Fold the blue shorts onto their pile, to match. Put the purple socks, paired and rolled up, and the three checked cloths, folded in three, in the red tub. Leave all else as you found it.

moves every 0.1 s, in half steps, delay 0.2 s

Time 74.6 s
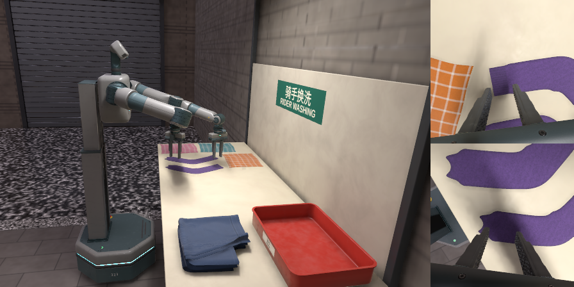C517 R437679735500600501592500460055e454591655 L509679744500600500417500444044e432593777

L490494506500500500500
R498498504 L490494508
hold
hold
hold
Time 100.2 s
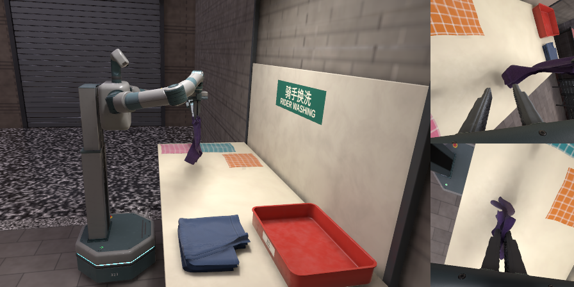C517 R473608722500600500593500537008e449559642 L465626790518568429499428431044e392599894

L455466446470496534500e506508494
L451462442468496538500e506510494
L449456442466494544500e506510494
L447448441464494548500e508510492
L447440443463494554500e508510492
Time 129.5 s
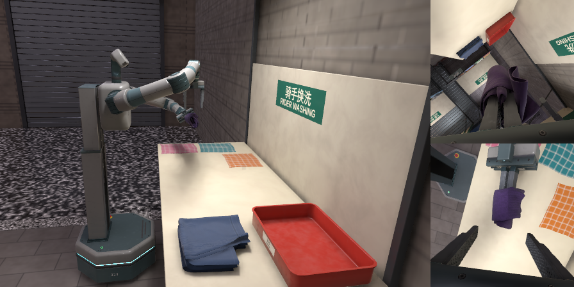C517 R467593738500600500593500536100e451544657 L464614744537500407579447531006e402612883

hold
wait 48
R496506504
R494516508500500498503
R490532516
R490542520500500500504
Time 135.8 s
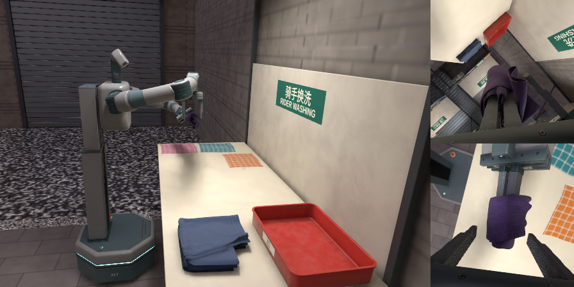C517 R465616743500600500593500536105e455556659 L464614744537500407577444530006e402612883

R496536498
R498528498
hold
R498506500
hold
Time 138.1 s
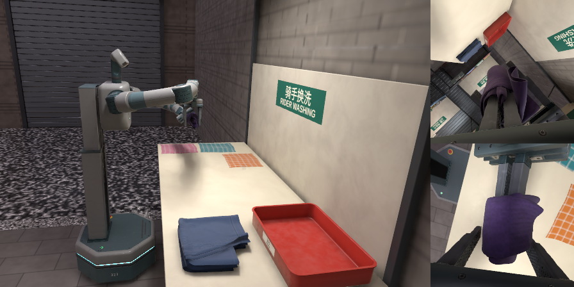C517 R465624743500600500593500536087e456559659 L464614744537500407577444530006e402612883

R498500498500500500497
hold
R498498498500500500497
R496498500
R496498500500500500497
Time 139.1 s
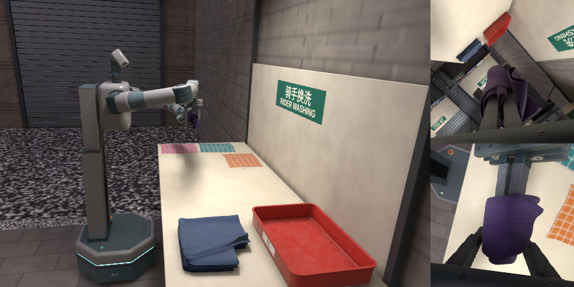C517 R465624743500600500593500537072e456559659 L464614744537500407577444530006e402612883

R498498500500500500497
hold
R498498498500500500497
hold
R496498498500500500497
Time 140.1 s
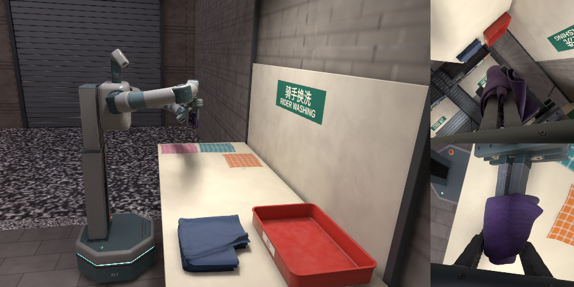C517 R465624743500600500593500536058e456559659 L464614744537500407577444530006e402612883

R498498500500500500497
hold
R498498500502500500497
hold
R498498500500500500497
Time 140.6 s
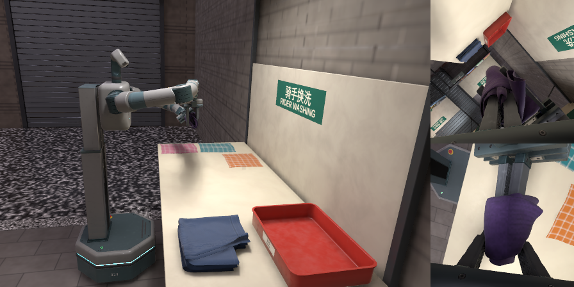C517 R465624743500600500593500537050e456559659 L465614744537500407577444530006e402612883

R498498498500500500500
hold
hold
hold
hold
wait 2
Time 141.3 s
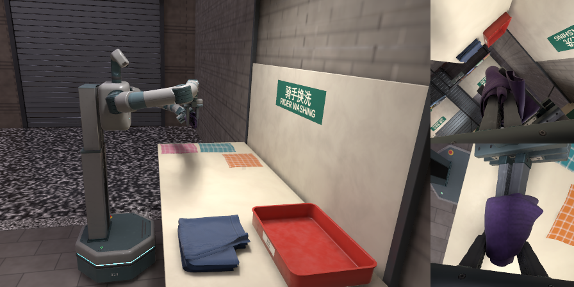C517 R465624743500600500593500537049e456560659 L465614744537500407577444530006e402612883

R498498500
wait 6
L496498498500502500510
hold
L496498498500500498505
L496498498500500498500
hold
hold
R498500500500498500508
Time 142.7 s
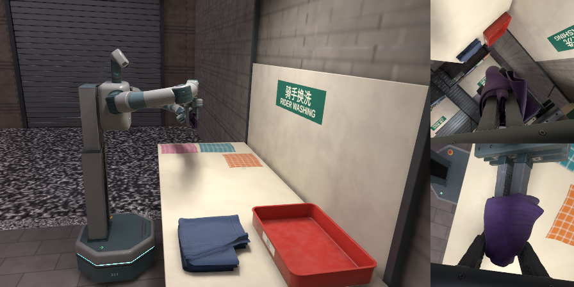C517 R465624743500600500593499537051e456560659 L465614744537500407577444531009e402612883

hold
hold
R498498500500500500508
hold
R498498500500500500508
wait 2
R500498496
R502498490498500502500
R504500484
R506500480
R506500480
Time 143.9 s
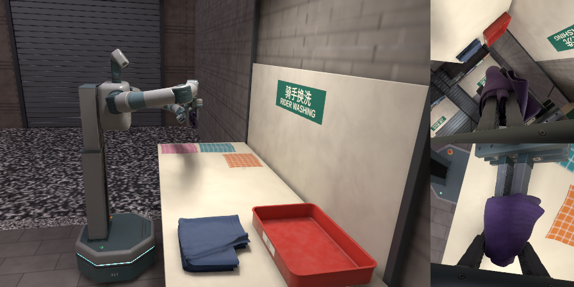C517 R465624742500600500593500537052e456560658 L465614744537500407577444531011e402612883

R506498482500502500500
R504498486 L496498502
R502498490
R500498494500502502508
hold
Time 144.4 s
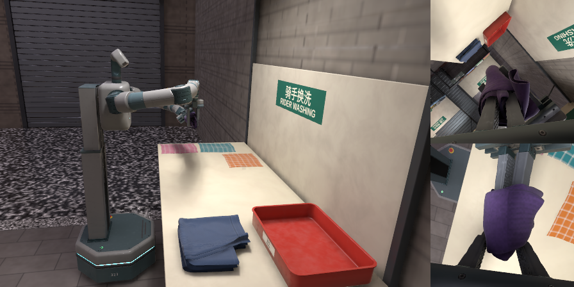C517 R466624739500600500593500537050e455560655 L464614744537500407577444530012e402612883

R498498498500500500497
hold
R498498500500500500497
hold
R498498500500500500497
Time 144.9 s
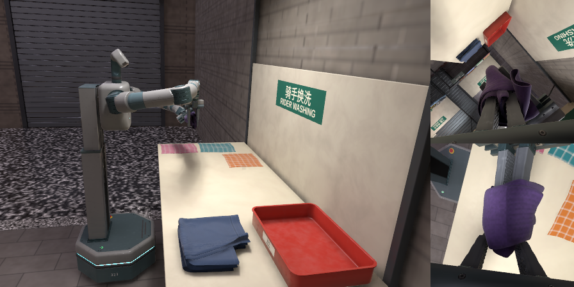C517 R467624739500600500593500536043e455560655 L464614744537500407577444530012e402612883

hold
R498500500500500500497
hold
R498498500500500500497
hold
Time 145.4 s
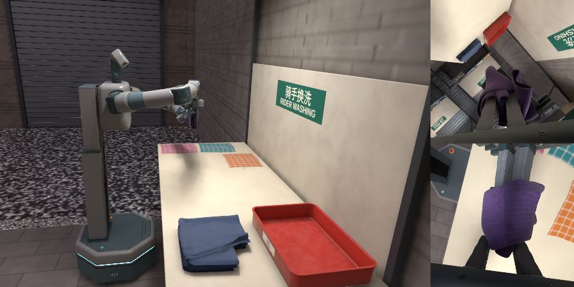C517 R467624739499600500593501536037e455560655 L464614744537500407577444530012e402612883

R498498500500500500497
hold
R496498500500500500497
hold
R496498500500500500497
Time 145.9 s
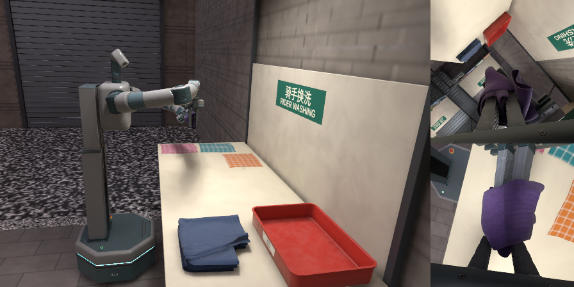C517 R467624739499600500593501536030e455560655 L464614744537500407577444530012e402612883

hold
R498498500500500500497
hold
R498498500500500500497
hold
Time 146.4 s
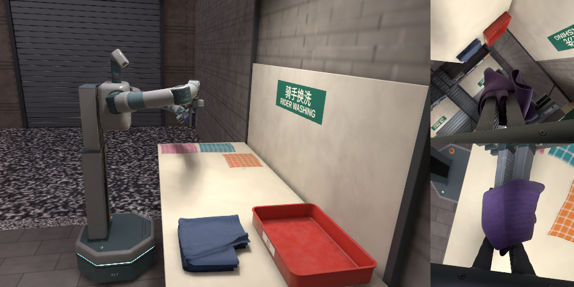C517 R467624739499600500593501536025e455560655 L464614744536500407577444530012e402612883

R498498500500500500497
hold
R498498500500500500497
hold
hold
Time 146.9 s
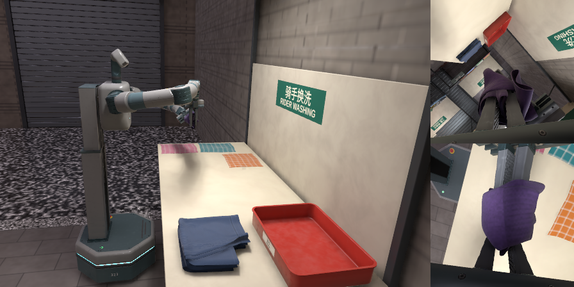C517 R467624739499600500593501536019e455560655 L464614744537500407577444530012e402612883

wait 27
R496498500500500498495
R496498498
R498498496500500498495
R500500492
R500500490500500498496
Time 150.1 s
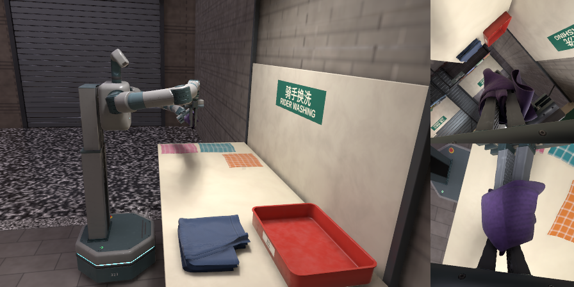C517 R467624739500600500593500536013e455560655 L464614744536500407577444530012e402612883

R502500488
R502498486500500500500
R502498486500500500497
R502498486500500500497
R502498486500500500497
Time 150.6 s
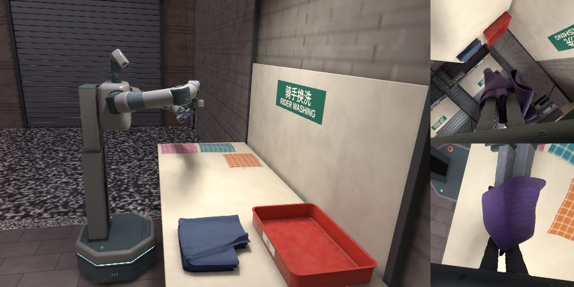C517 R467624737500600500593500536011e454561653 L464614744536500407577444530012e402612883

R502498486
R502498486500500500497
R502498486
R502498486
R502498488
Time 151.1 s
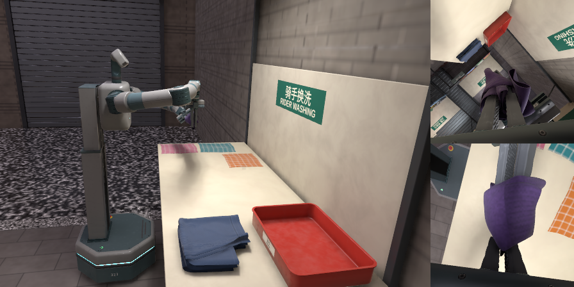C517 R468624734500600500593500536009e453561651 L464614744536500407577444530013e402612883

R502500488
R502500488
R502498488
R502498492
hold
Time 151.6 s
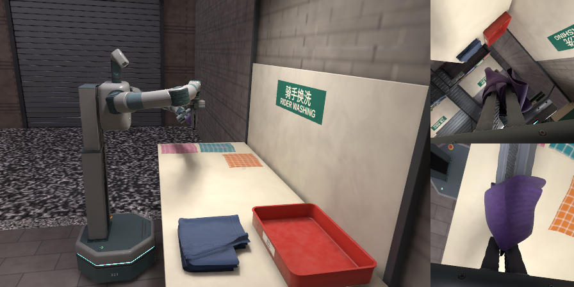C517 R469624732500600500593500536009e453562649 L464614744536500407577444530013e402612883

hold
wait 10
R498498494
R500498490
R504498484
R506498480
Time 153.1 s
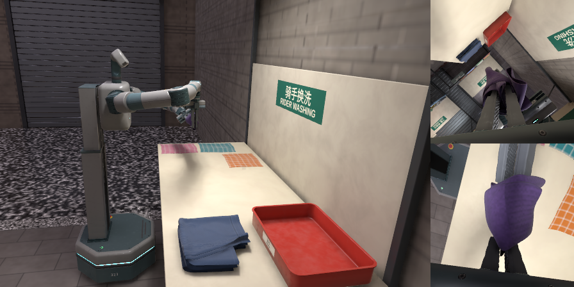C517 R469624731500600500593500536009e452562648 L464614744536500407577444530013e402612883

R508498476
R508498474
R508498474
R508498474e492498484
R508498474
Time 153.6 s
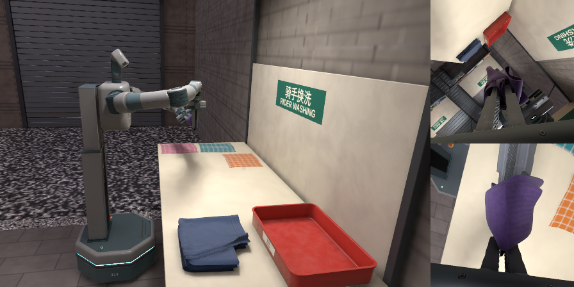C517 R471624727500600500593500536009e451562644 L464614744536500407577444530013e402612883

R508498474
R508498474
R508498474
R508498474
R508498476
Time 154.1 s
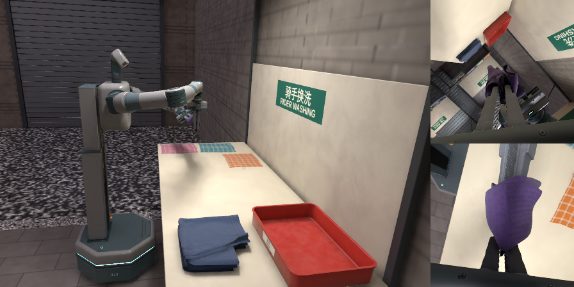C517 R473624722500600500593500536009e449562640 L464614744536500407577444530013e402612883

R508498478
R506498480
R504498484
R502498490
R500498494
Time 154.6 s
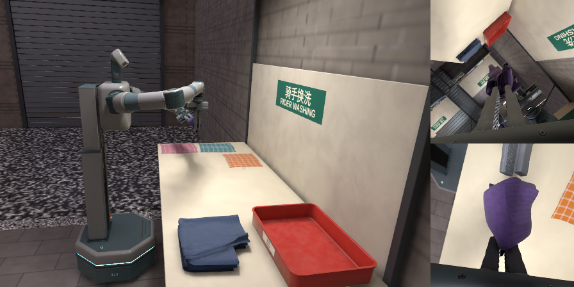C517 R475624717500600500593500536009e447563637 L464614744536500407577444530013e402612883

hold
hold
hold
hold
hold
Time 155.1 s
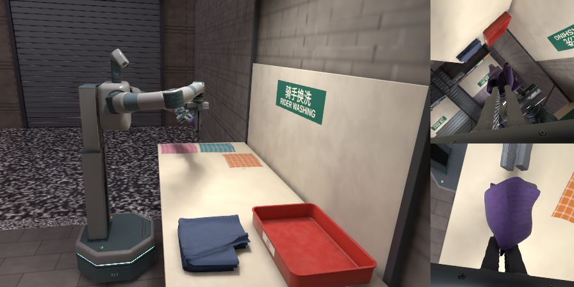C517 R475624716500600500593500536009e447563637 L464614744536500407577444530013e402612883

R496496502
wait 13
B500498500
B502489500
B503476500
B504470500
